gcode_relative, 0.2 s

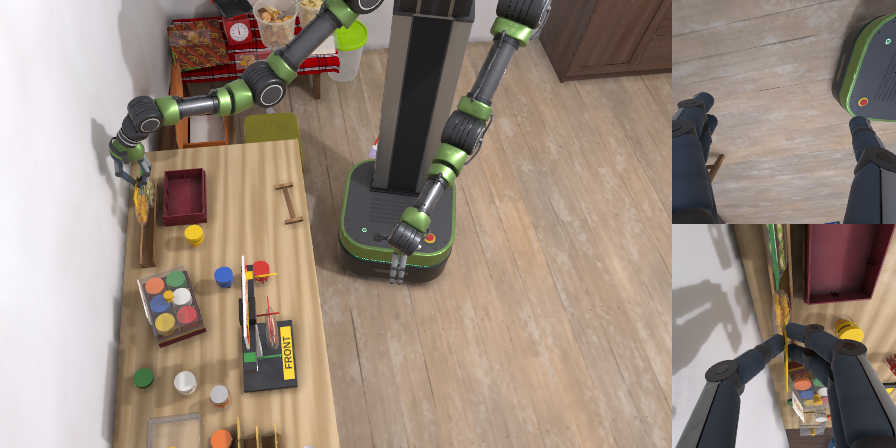R 546 -789 193, 17 3 -98, -27 96 -1, 0, tips 0 -6 145, 12 9 146, -12 8 147. L 566 -19 -14, 0 0 -100, -100 0 0, 126, tips 0 75 145, 12 -74 147, -12 -74 147. Base. Camera 1525 -121 1561, -56 -5 -83, -13 99 3

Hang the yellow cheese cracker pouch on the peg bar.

T1 G91 G1 X19.2 Y29.0 Z18.3 A-0.1 B-0.4 C0.5 S0.5
